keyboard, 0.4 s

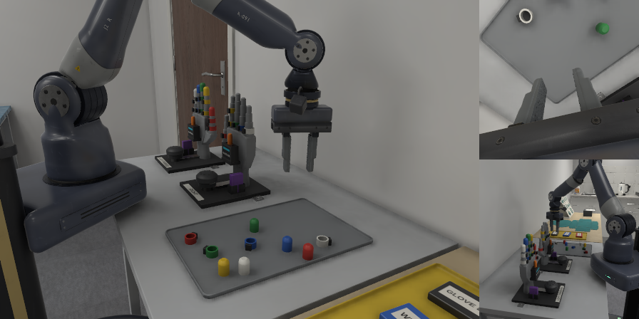R 119 223 663, 0 100 0, -100 0 -4, 37. Base. Camera 362, 0 30 95, 100 0 0

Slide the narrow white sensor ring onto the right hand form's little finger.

> d32 f59 s61
